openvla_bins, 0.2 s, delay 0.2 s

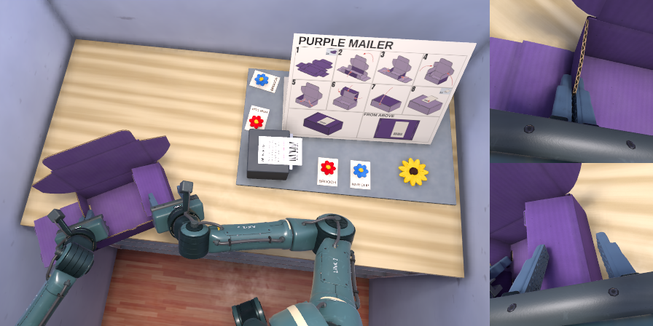R -195 79 948, -44 -38 82, 90 -24 37, 62. L -414 140 1009, -24 -33 91, 93 -35 12, 3. Base. Camera 1026, -1 -31 -95

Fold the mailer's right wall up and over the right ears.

121 124 139 116 126 125 107 128 128 128 128 128 128 2 128 128 128
